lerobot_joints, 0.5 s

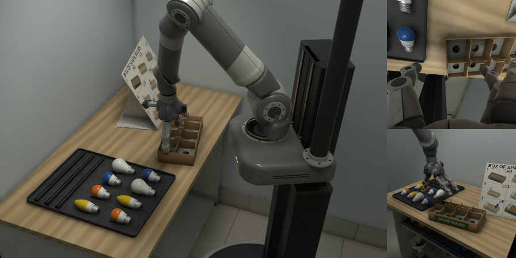R joints -1 36 -45 132 33 31 25, 337 -276 137, -7 -10 -99, -33 -94 12, 139, tips 0 -83 176, 30 125 157, 0 79 179, -30 121 160. Torso joints 809. Base. Camera 455 1196 1160, -11 -82 -56, -99 12 3
{"j1.pos": -1.0, "j2.pos": 35.6, "j3.pos": -45.1, "j4.pos": 132.3, "j5.pos": 33.4, "j6.pos": 30.8, "j7.pos": 25.4, "grip.pos": 91, "thumb_x.pos": 0.0, "thumb_y.pos": -82.7, "thumb_z.pos": 176.4, "index_x.pos": 30.3, "index_y.pos": 124.9, "index_z.pos": 156.8, "middle_x.pos": 0.0, "middle_y.pos": 79.2, "middle_z.pos": 178.5, "ring_x.pos": -30.3, "ring_y.pos": 121.1, "ring_z.pos": 160.2, "t1.pos": 809.5, "forward.pos": 0.0, "left.pos": 0.0, "turn_left.pos": 0.0}

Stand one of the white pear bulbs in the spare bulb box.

{"j1.pos": -11.5, "j2.pos": 36.1, "j3.pos": -44.3, "j4.pos": 129.6, "j5.pos": 35.3, "j6.pos": 36.6, "j7.pos": 37.1, "grip.pos": 70, "thumb_x.pos": 0.0, "thumb_y.pos": -69.9, "thumb_z.pos": 176.4, "index_x.pos": 30.3, "index_y.pos": 124.3, "index_z.pos": 156.6, "middle_x.pos": 0.0, "middle_y.pos": 57.5, "middle_z.pos": 178.2, "ring_x.pos": -30.3, "ring_y.pos": 124.8, "ring_z.pos": 156.5, "t1.pos": 809.4, "forward.pos": 0.0, "left.pos": 0.0, "turn_left.pos": 0.0}
